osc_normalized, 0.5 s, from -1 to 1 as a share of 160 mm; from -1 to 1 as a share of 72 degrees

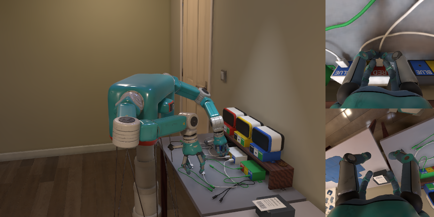R 348 -332 215, 16 2 -99, 62 78 12, 55, tips 0 -34 123, 34 0 123, 0 34 123, -34 0 123. L 397 282 25, 16 10 -98, -96 26 -13, 13, tips 0 7 121, 8 0 120, 0 -19 122, -18 0 123. Base. Camera 570 -1514 816, -28 92 -27, 96 29 -1

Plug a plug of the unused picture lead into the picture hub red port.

[-0.002, 0.000, 0.001, 0.000, 0.000, 0.000, 0.13, 0.000, 0.000, 0.000, 0.000, 0.000, 0.000, 0.000, 0.000, 0.000, 0.000, 0.000, 0.000, 0.061, 0.040, 0.009, -0.006, 0.005, 0.000, 1.00, 0.000, 0.000, 0.000, 0.000, 0.000, 0.000, 0.000, 0.000, 0.000, 0.000, 0.000, 0.000, 0.000, 0.000, 0.000]
